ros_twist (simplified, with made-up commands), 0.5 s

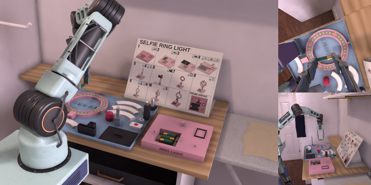R 542 205 132, 0 0 -100, 100 -6 0, 49. Base. Camera -559 -526 754, 82 34 -45, 41 -91 5

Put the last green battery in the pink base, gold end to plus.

twist: {linear: {x: -0.061, y: -0.232, z: 0.003}, angular: {x: 0.00, y: 0.00, z: -0.77}}
gripper: {position: 0.040}
cmd_vel: {linear: {x: 0.000, y: 0.000}, angular: {z: 0.000}}
